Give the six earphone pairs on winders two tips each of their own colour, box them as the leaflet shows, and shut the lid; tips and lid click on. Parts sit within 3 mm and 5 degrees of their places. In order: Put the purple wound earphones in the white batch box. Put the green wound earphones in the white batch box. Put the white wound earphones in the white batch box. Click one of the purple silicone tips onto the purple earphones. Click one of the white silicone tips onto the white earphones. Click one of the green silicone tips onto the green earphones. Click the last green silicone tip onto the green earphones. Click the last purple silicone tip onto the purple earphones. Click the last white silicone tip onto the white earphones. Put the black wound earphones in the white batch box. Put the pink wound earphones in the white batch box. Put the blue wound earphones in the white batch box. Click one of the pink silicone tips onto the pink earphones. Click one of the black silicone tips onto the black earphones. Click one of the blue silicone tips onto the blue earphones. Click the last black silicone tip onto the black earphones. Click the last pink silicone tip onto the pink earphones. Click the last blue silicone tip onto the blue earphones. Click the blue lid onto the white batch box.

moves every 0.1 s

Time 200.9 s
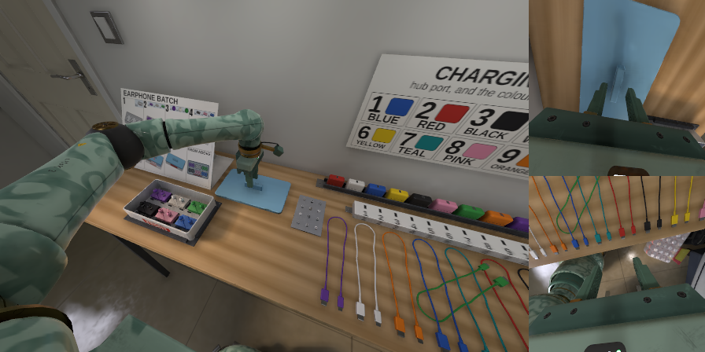C545 R619586236500600500594500466056e622547165 L489616358500600500467500406034e427553323

L503511498
L500509500
L499508500
L499507500
L500505500
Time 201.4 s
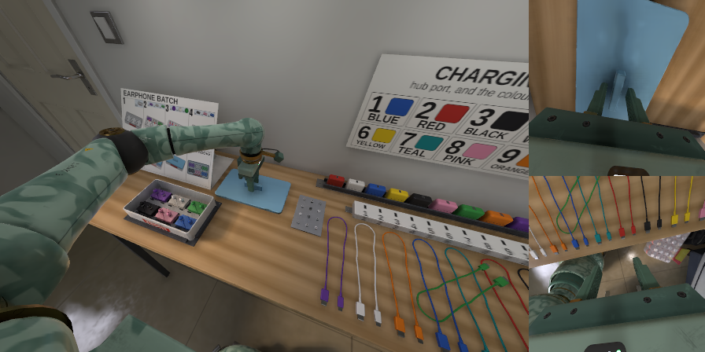C545 R619586236500600500594500466056e622547165 L490621358500600500467500406034e428556323

L500502499
L500501499
hold
hold
L500499500500500500466
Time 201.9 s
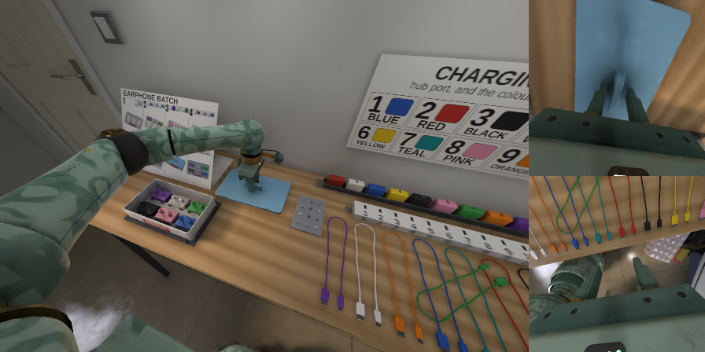C545 R619586236500600500594500466056e622547165 L490622358500600500467500406033e428556323

hold
hold
hold
L500497500
L500489500
L499478498
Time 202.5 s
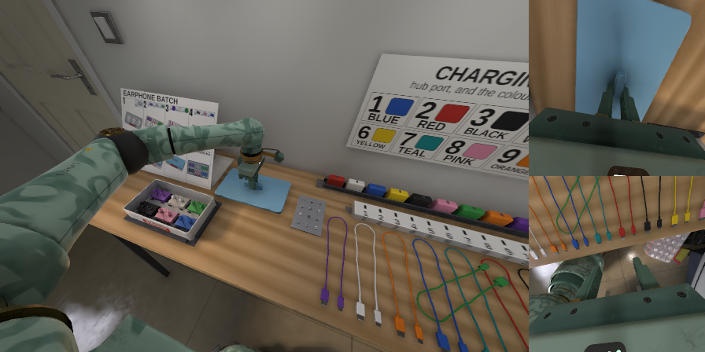C545 R619586236500600500594500466056e622547165 L490620358500600500467500406013e428555323

L497466493
L495459485
L490468470
L485483455
L480494449
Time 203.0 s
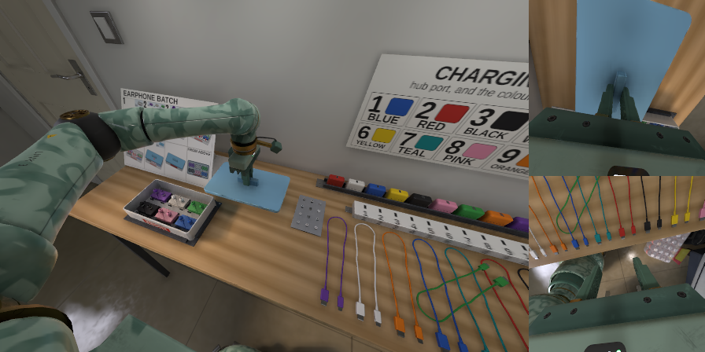C545 R619586236500600500594500466056e622547165 L486604346500600501467501406013e417546322

L475498450
L469500455
L461500462
L453500479
L448500497
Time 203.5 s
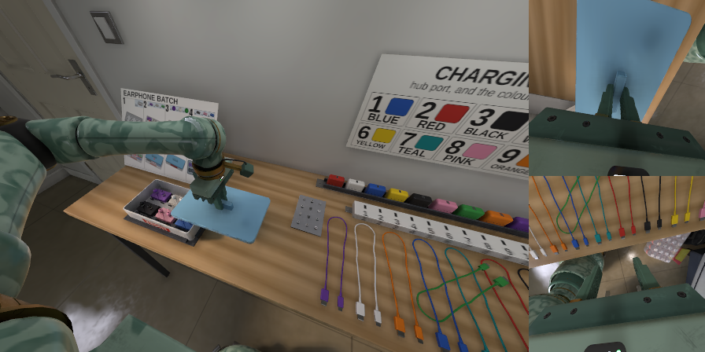C545 R619586236500600500594500466056e622547165 L467604325501600501466501406013e396545311

L449500513
L452500525500500501500
L455499532
L457499535
L456500535
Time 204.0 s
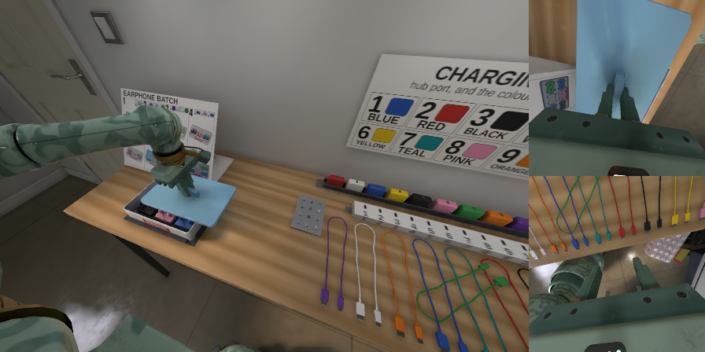C545 R619586236500600500594500466056e622547165 L441604338501600500466500406013e382544298

L456500535
L455500530
L455501525
L464504515
L474506506500500501500
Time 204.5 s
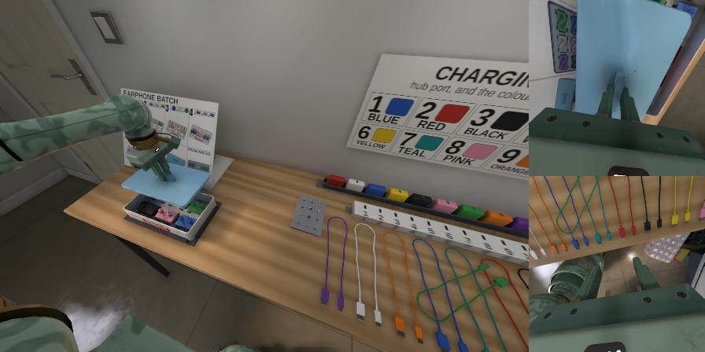C545 R619586236500600500594500466056e622547165 L418605353501600500466500406013e378545293

L487504502
hold
hold
L500499499
L501499498
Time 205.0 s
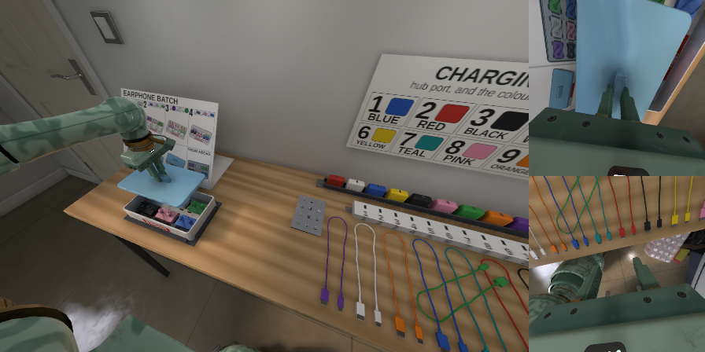C545 R619586236500600500594500466056e622547165 L415606354500600500466500406013e377545292

L506500489
L511502479
L516503470500501500500
L519503466
L517503471
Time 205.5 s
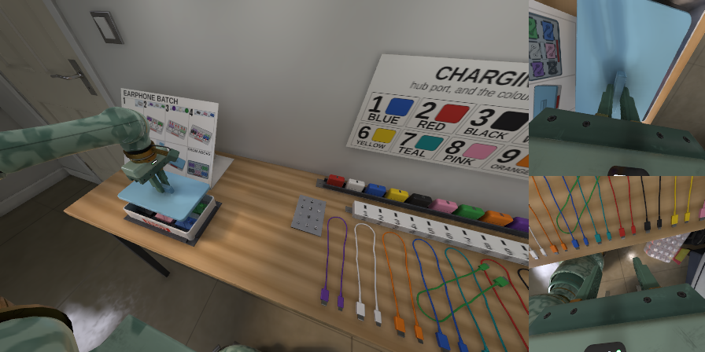C545 R619586236500600500594500466056e622547165 L421607341499600501466500406013e374544288

L512502478
L508502485
L504502492
L502502496
L500502499
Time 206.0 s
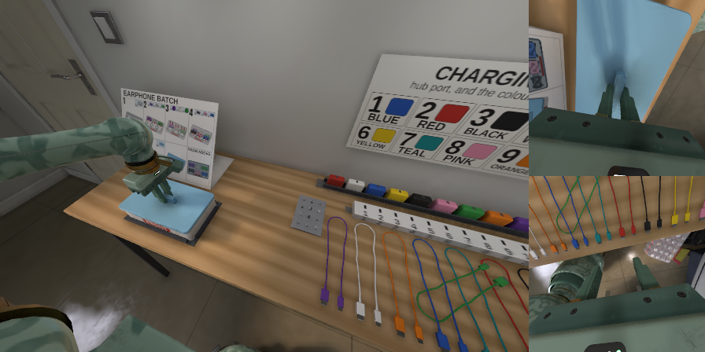C545 R619586236500600500594500466056e622547165 L425609334500600500466500406013e373544286

L500503500
L500503500
L500503500
L500503499
hold
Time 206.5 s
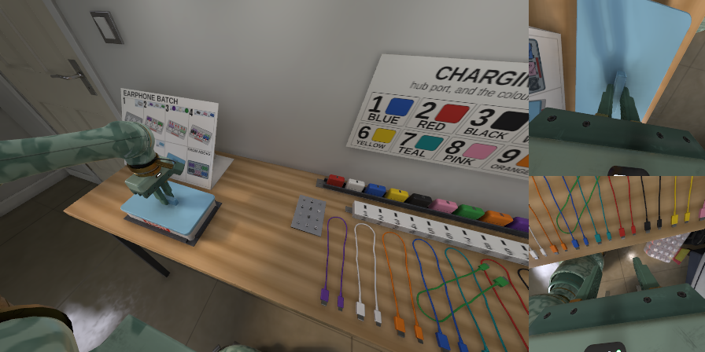C545 R619586236500600500594500466056e622547165 L425611334500600500466500406013e374544286

L500500499
hold
L499500499500500500500
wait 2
L500501500
L500503500
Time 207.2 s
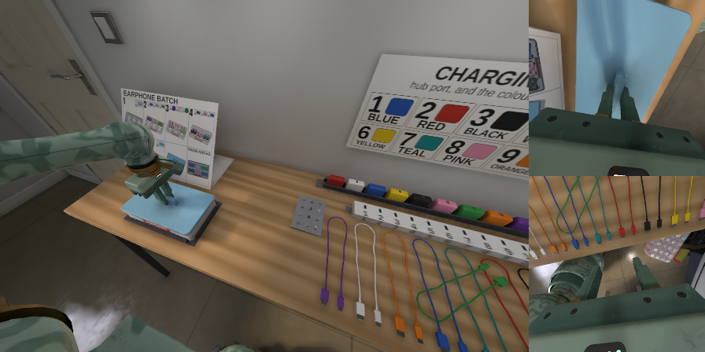C545 R619586236500600500594500466056e622547165 L425611335500600500466500406013e373544286

L500505499
L500507499
L500509499
L500510499
L500510499
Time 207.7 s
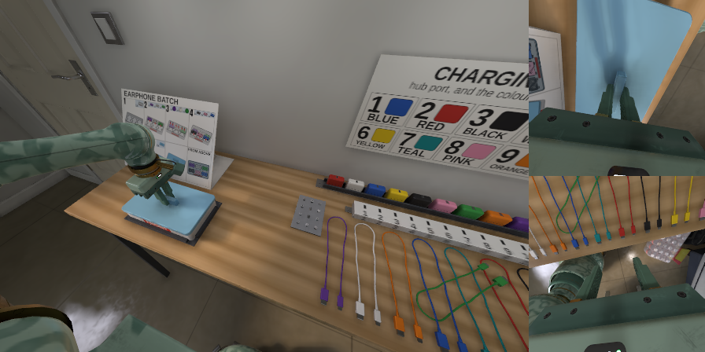C545 R619586236500600500594500466056e621547166 L425611335500600501466501406013e373545287

hold
hold
L500505499
L500501499500500500521
L500500499
hold
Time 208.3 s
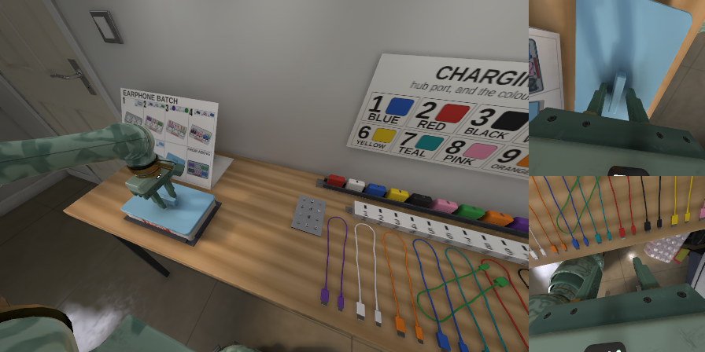C545 R619586236500600500594500466056e622547165 L425611334500600500466500406034e373544286

hold
L500497500
L500491500
L499482498
L495473491
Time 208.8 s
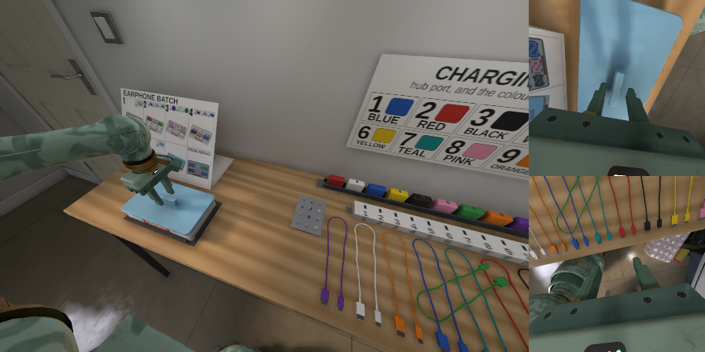C545 R619586236500600500594500466056e622547165 L425606333500600501466501406034e373544285

L490467483
L484469473
L481472466e485495464
L480474464e487498461
L481477466
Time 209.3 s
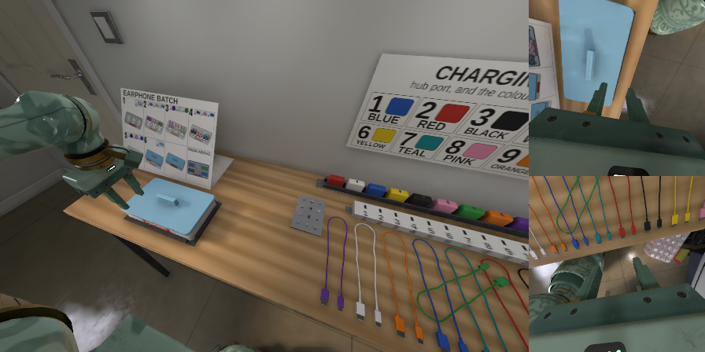C545 R619586236500600500594500466056e622547165 L416590318500600501466502406034e366541268

L485483473
L490489482
L495494491
hold
L499500499
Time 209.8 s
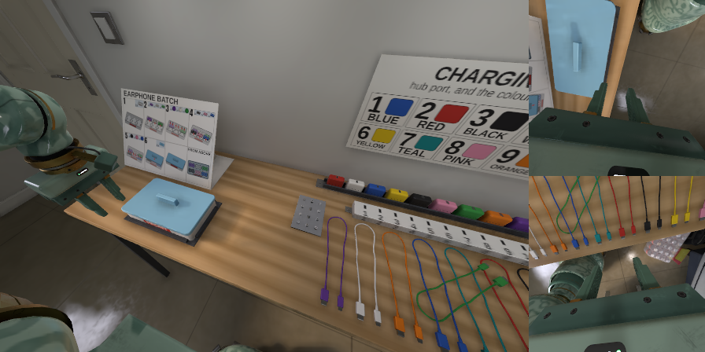C545 R619586236500600500594500466056e622547165 L412586311500600501466501406034e364540258

hold
hold
hold
hold
hold
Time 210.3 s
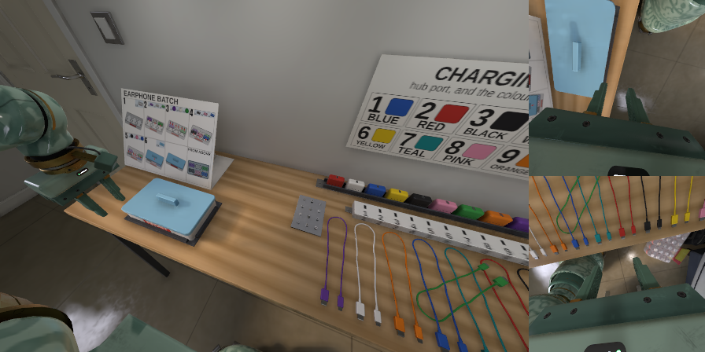C545 R619586236500600500594500466056e622547165 L412586311500600500466501406034e364540258

hold
hold
hold
hold
hold
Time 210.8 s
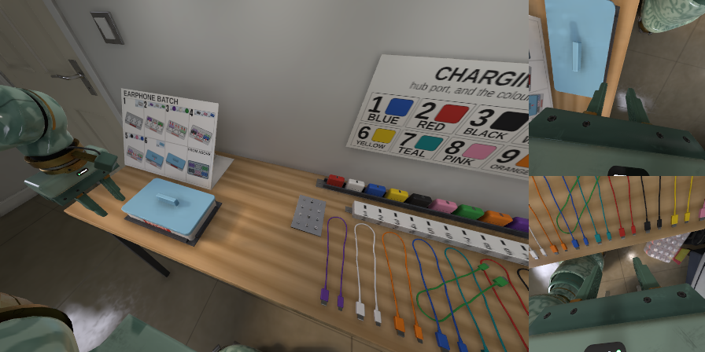C545 R619586236500600500594500466056e622547165 L412586311500600500466501406034e364540258

done
